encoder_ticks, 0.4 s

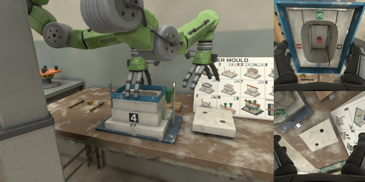R joints -6 -1 52 59 126 140 130, 528 -149 172, 0 0 -100, 100 4 0, 126, tips 18 -101 127, 18 102 129, -18 102 129, -18 -101 129. L joints -40 -57 93 64 42 -122 112, 308 8 159, 1 -1 -100, -86 -51 0, 126, tips 18 84 140, 18 -87 138, -18 -87 138, -18 85 139. Torso joints 820. Base. Camera -123 -538 371, 58 76 -29, 79 -61 -4
1975,2031,2638,2715,3478,3643,3528,126,18,-101,127,18,102,129,-18,102,129,-18,-101,129,1593,1394,3102,2775,2525,664,3326,126,18,84,140,18,-87,138,-18,-87,138,-18,85,139,820,0,0,2048

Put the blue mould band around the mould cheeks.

1975,2027,2649,2706,3481,3640,3530,126,18,-101,127,18,103,128,-18,102,128,-18,-102,129,1593,1419,3051,2774,2502,705,3303,126,18,55,149,18,-44,150,-18,-35,150,-18,41,150,819,0,0,2048
